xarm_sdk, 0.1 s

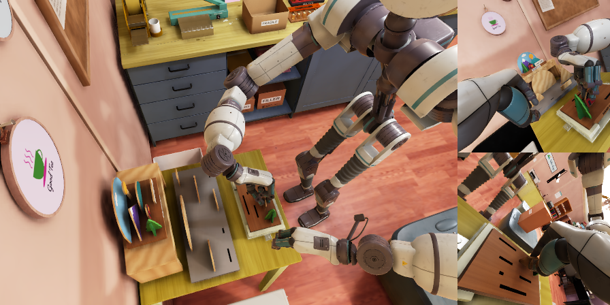R 523 143 62, -6 46 -88, -93 30 22, 0, tips 20 48 153, 24 71 155, 9 56 78. L 557 318 146, 35 -32 -88, -77 44 -46, 13, tips 21 -41 153, 30 -74 155, 6 -75 154. Base. Camera 818 464 1039, -23 -48 -85, -91 41 1
right.set_servo_cartesian([522.8, 143.2, 62.1, 165.8, 24.3, -114.1])
right.set_gripper_position(0)
right.move_thumb(20.4, 47.8, 153.2)
right.move_index(24.5, 71.3, 155.0)
right.move_middle(8.9, 56.3, 78.3)
left.set_servo_cartesian([557.0, 318.1, 146.2, -152.4, -5.1, -122.6])
left.set_gripper_position(91)
left.move_thumb(21.3, -41.4, 153.1)
left.move_index(29.7, -74.2, 154.7)
left.move_middle(6.0, -74.7, 154.2)
base.move(0.0, 0.0, 0.0)

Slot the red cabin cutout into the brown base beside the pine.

right.set_servo_cartesian([520.8, 138.2, 79.1, 165.8, 24.3, -117.6])
right.move_thumb(20.4, 43.8, 153.2)
right.move_index(23.5, 75.3, 154.9)
right.move_middle(8.9, 55.7, 78.9)
left.set_servo_cartesian([556.8, 318.1, 146.5, -152.4, -5.1, -122.6])
left.set_gripper_position(93)
left.move_thumb(21.4, -41.1, 153.2)
left.move_index(29.6, -74.4, 154.7)
left.move_middle(6.0, -74.1, 154.3)
base.move(0.0, -0.1, 0.0)
